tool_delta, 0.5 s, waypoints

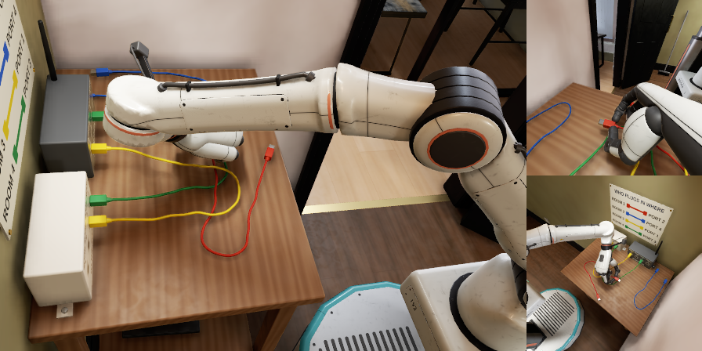R -15 663 648, -13 86 48, 96 0 27, 1, tips 25 50 154, 27 81 156, 9 64 89, -15 61 79, -31 59 72. Base. Camera 717, 12 76 64, 99 -16 0

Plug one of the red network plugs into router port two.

R514434497531500442499t502515494i502485492m500500500r500500499l501500500 B500500500
